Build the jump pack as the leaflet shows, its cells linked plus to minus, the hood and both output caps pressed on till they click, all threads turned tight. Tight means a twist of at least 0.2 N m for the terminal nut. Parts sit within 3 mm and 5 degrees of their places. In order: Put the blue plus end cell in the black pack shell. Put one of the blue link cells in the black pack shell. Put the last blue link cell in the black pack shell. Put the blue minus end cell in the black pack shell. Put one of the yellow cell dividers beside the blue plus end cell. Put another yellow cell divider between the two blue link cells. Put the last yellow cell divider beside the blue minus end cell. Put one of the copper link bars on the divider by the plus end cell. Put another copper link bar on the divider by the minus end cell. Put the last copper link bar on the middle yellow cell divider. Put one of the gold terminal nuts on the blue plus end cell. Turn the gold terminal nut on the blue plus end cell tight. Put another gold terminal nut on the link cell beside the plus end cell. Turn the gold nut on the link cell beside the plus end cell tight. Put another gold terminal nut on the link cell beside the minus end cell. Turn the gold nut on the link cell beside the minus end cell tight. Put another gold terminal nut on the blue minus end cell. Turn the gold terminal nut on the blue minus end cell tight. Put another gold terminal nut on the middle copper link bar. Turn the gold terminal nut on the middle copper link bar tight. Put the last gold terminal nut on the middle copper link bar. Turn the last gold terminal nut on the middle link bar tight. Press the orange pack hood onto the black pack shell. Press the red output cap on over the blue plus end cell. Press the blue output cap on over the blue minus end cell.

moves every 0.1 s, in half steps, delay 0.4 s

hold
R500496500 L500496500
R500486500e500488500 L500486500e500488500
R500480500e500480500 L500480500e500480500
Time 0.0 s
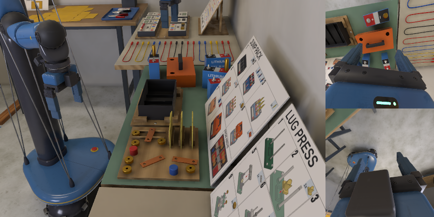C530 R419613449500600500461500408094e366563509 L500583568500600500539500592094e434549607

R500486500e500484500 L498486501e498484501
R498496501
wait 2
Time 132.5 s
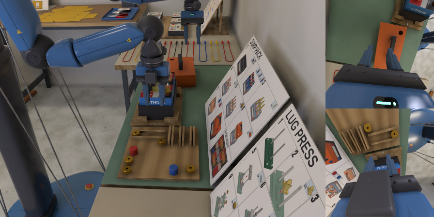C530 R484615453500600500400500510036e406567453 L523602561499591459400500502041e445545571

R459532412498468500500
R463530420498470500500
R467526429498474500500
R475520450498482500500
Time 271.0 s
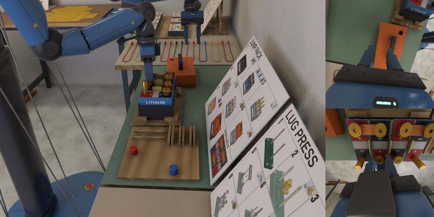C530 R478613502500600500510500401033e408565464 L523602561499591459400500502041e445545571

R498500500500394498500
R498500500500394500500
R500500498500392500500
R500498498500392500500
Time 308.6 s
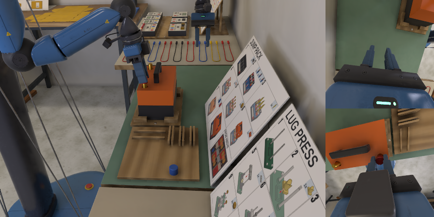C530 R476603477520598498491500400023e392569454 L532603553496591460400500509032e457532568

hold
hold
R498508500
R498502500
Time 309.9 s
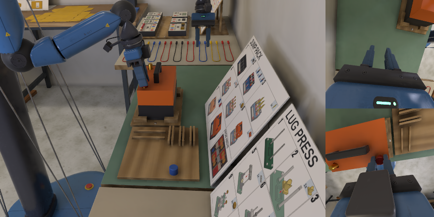C530 R476606477520598498491500400023e391569454 L533603553496591460400500509032e457532568

hold
L500500500
hold
hold
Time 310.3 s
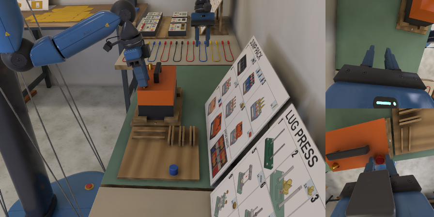C530 R476606477520598498491500400033e391569454 L532603553496591460400500509032e457532568

hold
hold
R498500498
hold
hold
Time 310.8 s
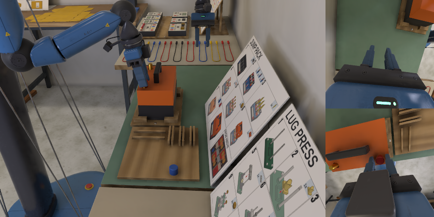C530 R476606477520598498491500400033e391569454 L532603553496591460400500509032e457532568

hold
R500476498
R502458489
R513470456500504500500
R523496422500508500503
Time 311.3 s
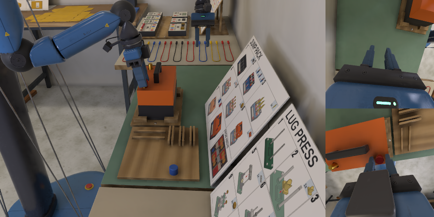C530 R476606477520598498491500400033e391569454 L532603553496591460400500509032e457532568

R528516406500510500500
R527528404500510500500
R527534404500510500500
R528538406498510498500
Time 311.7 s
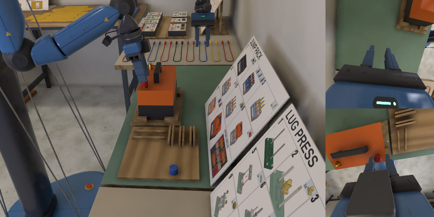C530 R477601472520598498490500400033e393569454 L532603553496591460400500509032e457532568

R527538406498510498500
R527538406498510500500
R527536406500510500500
R527538404500510498500
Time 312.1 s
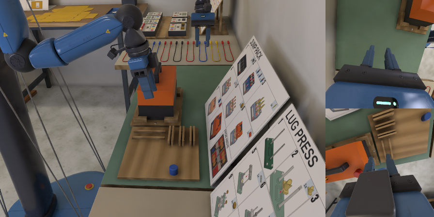C530 R483605454519598498484501401036e395569452 L532603553496591460400500509032e457532568

R527540404498510498500
R528538406498510500500
R525536415498510500500
R521536426500508498500
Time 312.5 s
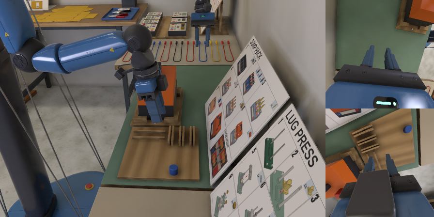C530 R490614431519598496476501403036e401568449 L532603553496591460400500509032e457532568

R514528448500506498500
R508520470
R503510487
hold
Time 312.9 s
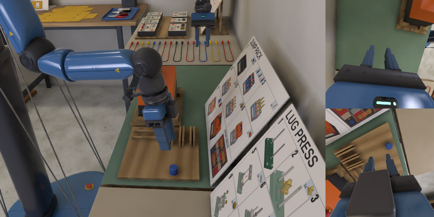C530 R496623411519598494468500405036e410565443 L532603553496591460400500509032e457532568

hold
hold
hold
hold
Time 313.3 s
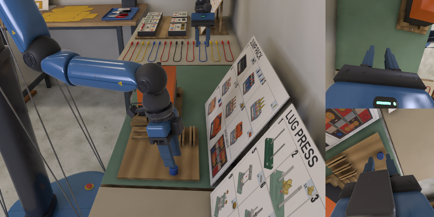C530 R498628403519598494466501406036e414564440 L532603553496591460400500509032e457532568

R500500500
R500500502
hold
R500500500
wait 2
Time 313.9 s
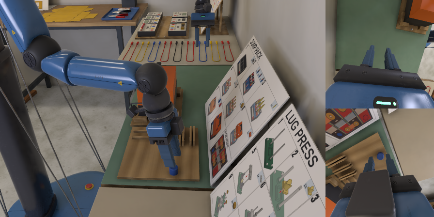C530 R498628403519598494466500406036e414564440 L532603553496591460400500509032e457532568

R500518498
R500536498498502502500
R500538498
R500528498
R498516500
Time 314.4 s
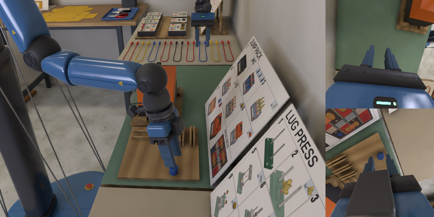C530 R498628403519598494466500406036e414564440 L532603553496591460400500509032e457532568

hold
hold
R500498500500500500475
hold
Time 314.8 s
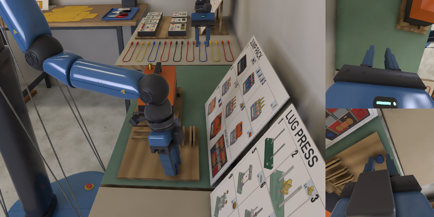C530 R498635403518598493465499406036e415563439 L532603553496591460400500509032e457532568

hold
hold
R500500500
hold
